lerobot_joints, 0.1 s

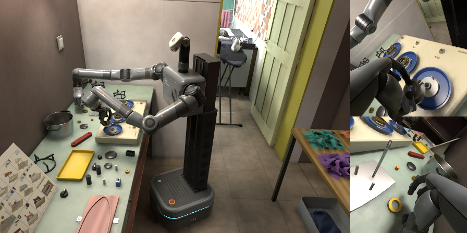R joints 51 55 -21 43 95 -94 -85, 619 -458 867, 1 3 -100, 26 97 3, 28, tips 17 16 108, 27 77 109, 6 44 75, -13 40 67. L joints 63 17 -36 78 92 -103 -66, 529 -55 940, -2 0 -100, 67 74 -1, 7, tips 18 -29 109, 25 -59 110, 6 -45 63, -14 -43 56. Torso joints 598. Base. Camera 770 1312 1762, -40 -77 -50, -90 44 4
{"right_j1.pos": 51.0, "right_j2.pos": 54.5, "right_j3.pos": -20.9, "right_j4.pos": 42.9, "right_j5.pos": 94.8, "right_j6.pos": -93.7, "right_j7.pos": -85.2, "right_grip.pos": 29, "right_thumb_x.pos": 17.5, "right_thumb_y.pos": 15.8, "right_thumb_z.pos": 107.8, "right_index_x.pos": 26.7, "right_index_y.pos": 77.1, "right_index_z.pos": 109.5, "right_middle_x.pos": 5.6, "right_middle_y.pos": 43.9, "right_middle_z.pos": 74.6, "right_ring_x.pos": -13.1, "right_ring_y.pos": 40.3, "right_ring_z.pos": 66.5, "left_j1.pos": 63.4, "left_j2.pos": 17.0, "left_j3.pos": -36.1, "left_j4.pos": 77.6, "left_j5.pos": 92.5, "left_j6.pos": -103.5, "left_j7.pos": -66.0, "left_grip.pos": 7, "left_thumb_x.pos": 17.6, "left_thumb_y.pos": -29.3, "left_thumb_z.pos": 108.5, "left_index_x.pos": 25.1, "left_index_y.pos": -59.4, "left_index_z.pos": 109.8, "left_middle_x.pos": 5.6, "left_middle_y.pos": -45.3, "left_middle_z.pos": 63.1, "left_ring_x.pos": -13.6, "left_ring_y.pos": -43.2, "left_ring_z.pos": 55.9, "t1.pos": 597.5, "forward.pos": 0.0, "left.pos": 0.0, "turn_left.pos": 0.0}

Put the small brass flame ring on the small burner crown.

{"right_j1.pos": 47.6, "right_j2.pos": 55.1, "right_j3.pos": -20.2, "right_j4.pos": 47.2, "right_j5.pos": 95.4, "right_j6.pos": -92.3, "right_j7.pos": -83.6, "right_grip.pos": 30, "right_thumb_x.pos": 17.4, "right_thumb_y.pos": 16.5, "right_thumb_z.pos": 107.7, "right_index_x.pos": 27.2, "right_index_y.pos": 77.2, "right_index_z.pos": 109.4, "right_middle_x.pos": 5.6, "right_middle_y.pos": 44.0, "right_middle_z.pos": 74.3, "right_ring_x.pos": -13.2, "right_ring_y.pos": 40.3, "right_ring_z.pos": 65.9, "left_j1.pos": 63.5, "left_j2.pos": 19.2, "left_j3.pos": -39.4, "left_j4.pos": 80.2, "left_j5.pos": 95.1, "left_j6.pos": -102.7, "left_j7.pos": -63.2, "left_grip.pos": 0, "left_thumb_x.pos": 20.0, "left_thumb_y.pos": -40.3, "left_thumb_z.pos": 103.5, "left_index_x.pos": 24.1, "left_index_y.pos": -50.0, "left_index_z.pos": 104.2, "left_middle_x.pos": 5.6, "left_middle_y.pos": -45.3, "left_middle_z.pos": 63.5, "left_ring_x.pos": -13.5, "left_ring_y.pos": -42.7, "left_ring_z.pos": 56.3, "t1.pos": 597.8, "forward.pos": 0.0, "left.pos": 0.0, "turn_left.pos": 0.0}
